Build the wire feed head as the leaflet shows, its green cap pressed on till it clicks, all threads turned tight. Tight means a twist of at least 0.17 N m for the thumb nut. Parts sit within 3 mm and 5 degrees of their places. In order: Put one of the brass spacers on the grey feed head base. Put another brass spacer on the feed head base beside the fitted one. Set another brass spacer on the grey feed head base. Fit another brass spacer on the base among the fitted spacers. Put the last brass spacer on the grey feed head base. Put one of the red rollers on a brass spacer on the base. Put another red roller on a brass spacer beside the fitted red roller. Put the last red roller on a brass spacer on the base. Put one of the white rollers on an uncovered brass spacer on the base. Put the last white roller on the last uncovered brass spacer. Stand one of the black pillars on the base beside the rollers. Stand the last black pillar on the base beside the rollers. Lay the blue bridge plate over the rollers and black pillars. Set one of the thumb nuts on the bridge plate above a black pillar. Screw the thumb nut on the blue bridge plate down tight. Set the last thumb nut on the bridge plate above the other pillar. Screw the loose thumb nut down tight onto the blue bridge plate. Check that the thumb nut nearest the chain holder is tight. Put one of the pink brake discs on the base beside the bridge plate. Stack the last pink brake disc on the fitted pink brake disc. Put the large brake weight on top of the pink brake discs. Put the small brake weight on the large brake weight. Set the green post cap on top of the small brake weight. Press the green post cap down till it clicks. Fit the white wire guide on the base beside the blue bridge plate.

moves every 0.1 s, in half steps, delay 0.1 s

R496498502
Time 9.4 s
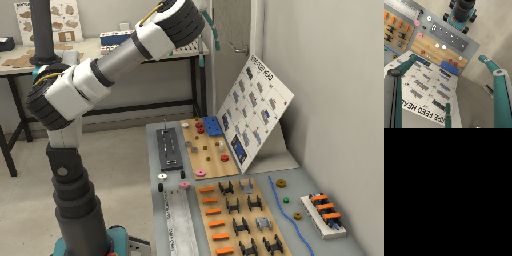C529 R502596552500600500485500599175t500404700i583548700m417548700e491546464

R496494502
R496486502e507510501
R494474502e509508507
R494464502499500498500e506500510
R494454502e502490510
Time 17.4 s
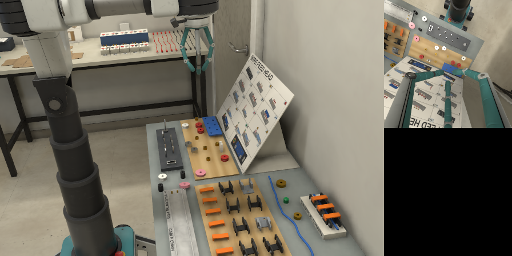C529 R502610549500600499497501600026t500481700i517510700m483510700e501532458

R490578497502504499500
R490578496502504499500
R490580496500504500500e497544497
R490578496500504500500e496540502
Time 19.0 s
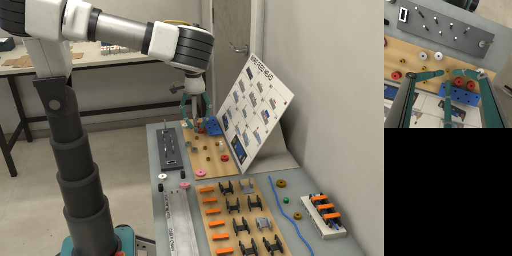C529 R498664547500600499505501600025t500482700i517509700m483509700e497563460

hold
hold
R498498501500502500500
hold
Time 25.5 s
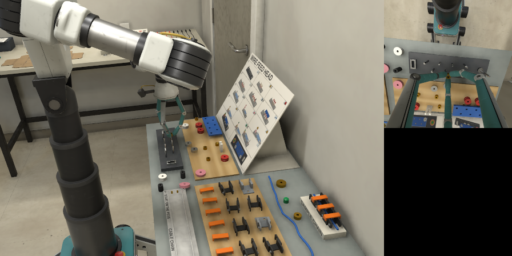C529 R473660530500600501529499596008t500491699i509505699m490506699e494566443

R483510481
R494510496
hold
R499504503
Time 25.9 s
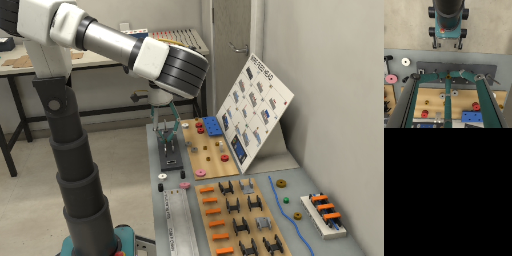C529 R469661524500600500533500594008t500491699i509506699m490506699e492568438

hold
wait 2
R498500501
R497500499
R495500498
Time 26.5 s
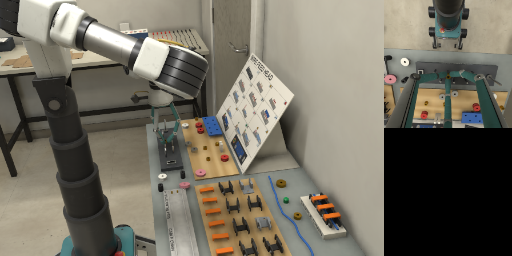C529 R470662524500600500533500595008t500491699i509506699m490506699e492568438

R495504498
R496508500
R498510501
R499512503i487493495m516492494
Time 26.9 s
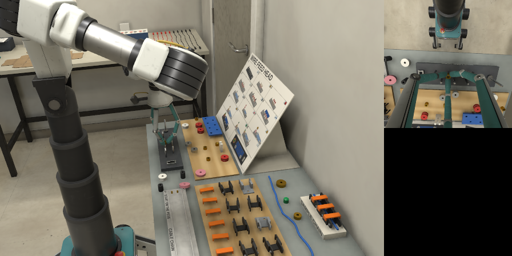C529 R469663524500600500533500594008t500491699i509506699m490506699e491569438

R498512501
R496512502
R498512501
R498512501
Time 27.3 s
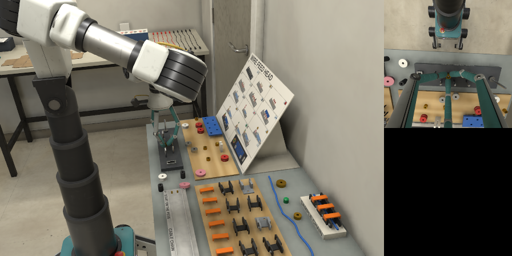C529 R469665524500600500533500595008t500491699i509506699m490506700e491570438

R498512501
R499510503
R499512503
R497512503
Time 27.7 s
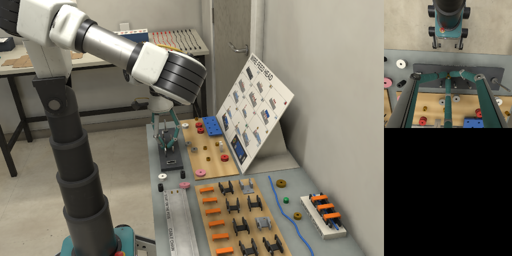C529 R469668524500600500533500595008t500491699i509506699m490506700e490571438

R496512502
R498510501
R498506501
hold
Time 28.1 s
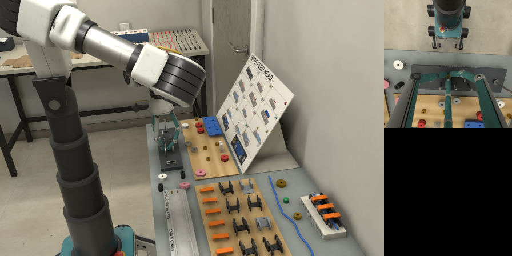C529 R469670524500600500533500595008t500491699i509506699m490506700e490573438

hold
R498500501500502500500t500506498i490496497m511494496
R498498501500504500500t500502499i497499499m503498499
Rt500499500i501500500m499500500
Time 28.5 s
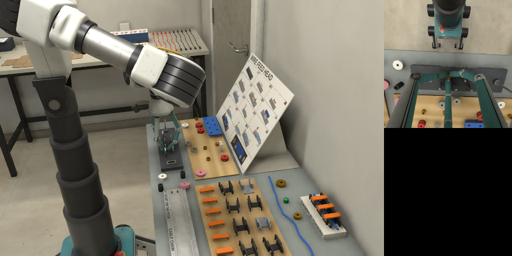C529 R469670524500600500533500594008t500491699i509506699m490507700e490573438

Rt500499500i501500500m499501500
R499496503t500498500i501501500m498501500
R499490503t500498500i502501500m498501500
R503470503500498500500t500493500i505503500m495503500
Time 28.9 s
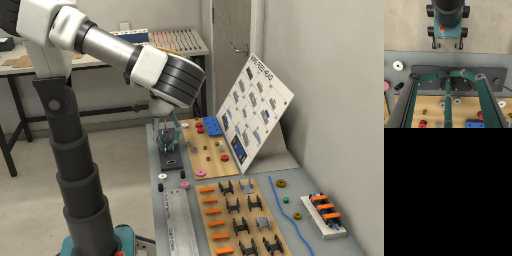C529 R469670524500600500534500594013t500489699i511507700m488508700e489573438

R515450505t500493500m496502500
R547442509e519448494
R581446512
R610464515
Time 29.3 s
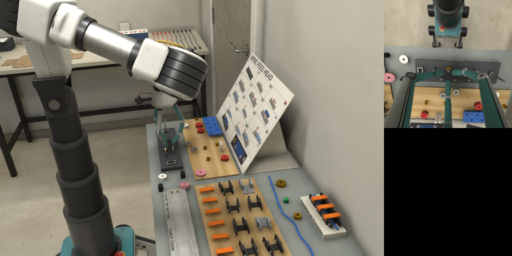C529 R474663524500600501534499594024t500482699i516510700m484510700e491569438

R623484516
R623508516
R615526516
R583542513
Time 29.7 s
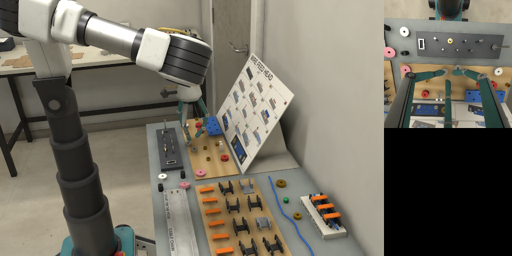C529 R498662527499600500533500594025t500481699i516510700m484510700e494562440

R548548506e499514520
R519534503499500498500e499512513
R505516502
hold
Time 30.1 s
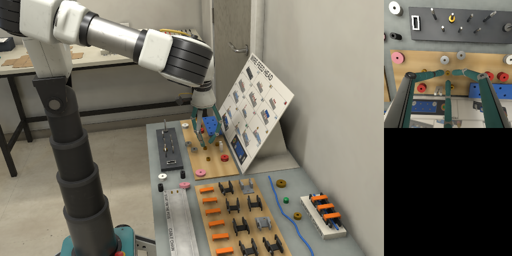C529 R505668528499600500534500594025t500481699i516510700m484510700e494563443

hold
hold
R498504501
R498512501
R498518501
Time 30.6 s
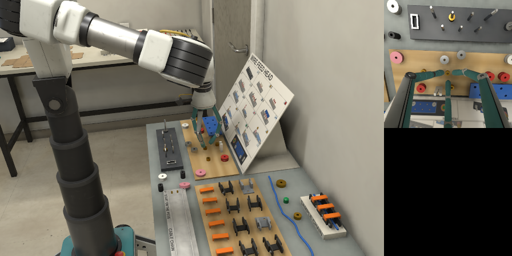C529 R505669528500600500534500594025t500481699i516510700m484510700e494564443

R496520502
R496518502
R498514501
hold
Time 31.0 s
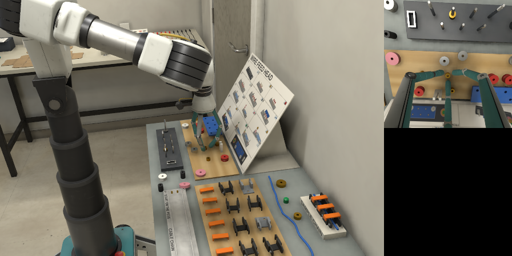C529 R505673528500600500534500594025t500481699i516510700m484510700e494566444

hold
hold
Rt500504500i496497500m504497500
hold
Rt500504500i496497500m504497500
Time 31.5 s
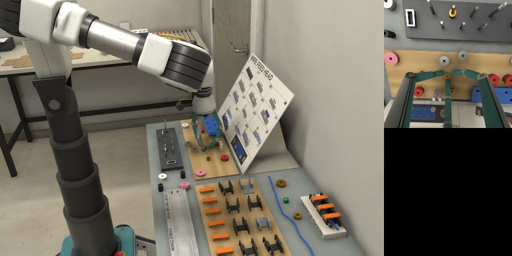C529 R505673528500600500534500594018t500485699i514508700m486508700e493567444

Rt500504500i496498500m504498500
Rt500504500i496498500m504498500
Rt500504500i496498500m504498500
Rt500501500i495498500m505498500
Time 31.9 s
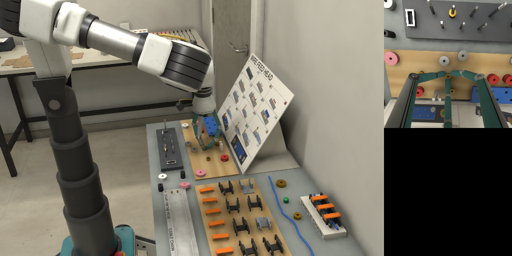C529 R505673528500600500534500594011t500488699i511506700m489506700e493567444

Rt500503499i495497498m505497498
Rt500507497i490495495m510494495
Rt500511496i486492494m514492494
R494488502m514492494
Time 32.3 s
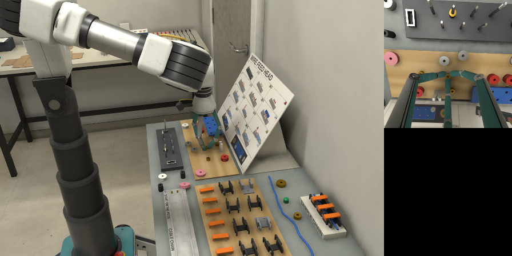C529 R505673528500600500534500594008t500490699i509505699m490506699e493567444

R490464502i487493495
R473442507i487494495
R442434511e507472491
R407442516e506482498
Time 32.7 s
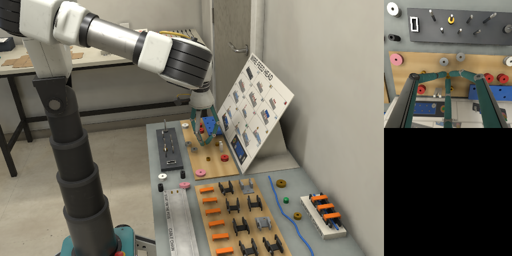C529 R502667529500600500534500594008t500490699i509505699m490506699e494565443

R385460519e502498506
R375478521
R373490522
R387500520
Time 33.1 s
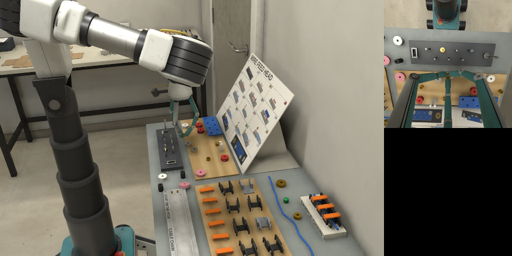C529 R483660532500600500534500594008t500490699i509505699m490506699e494564444

R411512515
R444516510
hold
hold
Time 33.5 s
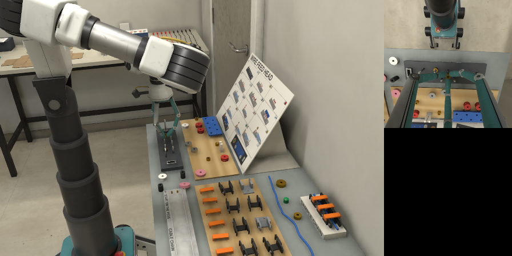C529 R469662534500600500534500594008t500490699i509505699m490506699e493570448

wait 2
R496498502
R496498500
R496502500t500509497i487495495m514491494
R496506500
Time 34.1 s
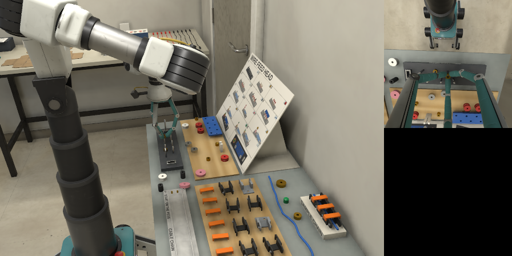C529 R468663534500600500534500594008t500490699i509505699m490506699e493570449

R496510500
R498510501
R498512501
R498512501
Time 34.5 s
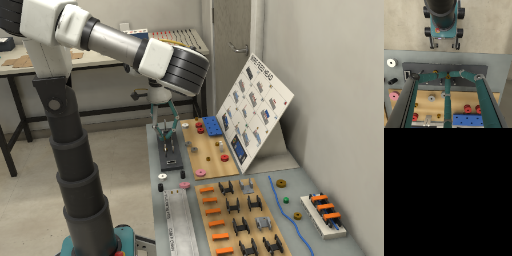C529 R468664534500600500534500594008t500490699i509505699m490505699e492571448

R498512501
R498510501
R498510501
R496512502e500500500
